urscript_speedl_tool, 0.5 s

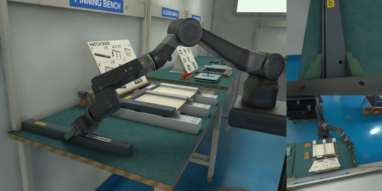R -256 398 829, -67 68 29, 40 0 92, 45. Base. Camera 1202, 1 28 96, 100 -4 0

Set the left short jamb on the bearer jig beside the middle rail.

speedl(in_tool([0.088, -0.001, -0.087, 0.00, 0.00, 0.00]), a=5)
rq_move(175)
set_base([0.000, 0.000, 0.000])
